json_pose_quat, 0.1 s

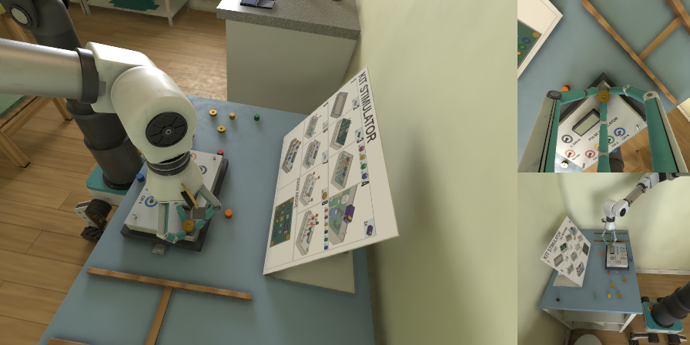R 484 -407 62, 0 0 -100, -97 -26 0, 25, tips 0 -19 199, 17 10 199, -17 9 200. Base. Camera 627 -631 557, -4 62 -78, 98 16 8
{"arm": {"position": [0.484, -0.407, 0.062], "rotation": [0.001, 0.792, -0.610, 0.000], "gripper": 0.025, "thumb": [0.000, -0.019, 0.199], "index": [0.017, 0.010, 0.199], "middle": [-0.017, 0.009, 0.200]}, "base": [0.000, 0.000, 0.000]}

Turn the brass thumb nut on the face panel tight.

{"arm": {"position": [0.483, -0.407, 0.062], "rotation": [0.001, 0.860, -0.510, 0.000], "gripper": 0.019, "thumb": [0.000, -0.016, 0.199], "index": [0.014, 0.009, 0.199], "middle": [-0.015, 0.008, 0.200]}}
